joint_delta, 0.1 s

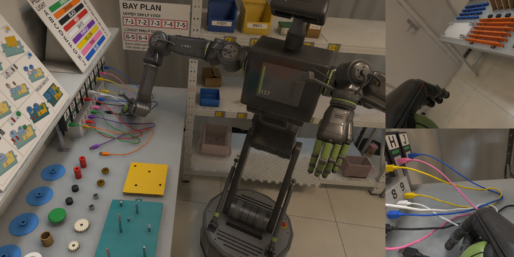R joints 45 91 -99 94 -134 86 28, 146 -709 26, 9 -70 -71, -97 -22 9, 10, tips 15 29 124, 15 64 125, 6 44 74, -10 40 65, -22 40 59. L joints 103 49 -70 115 76 -98 63, 461 177 372, 0 0 -100, -100 0 0, 96, tips 15 12 123, 21 -106 124, 4 -106 125, -13 -107 122, -28 -104 102. Torso joints 457. Base. Camera 1153 124 889, -73 -32 -60, -44 90 6

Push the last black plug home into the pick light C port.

R498496498495500496502501t500500500i500501500m500500500r500500501l500499501
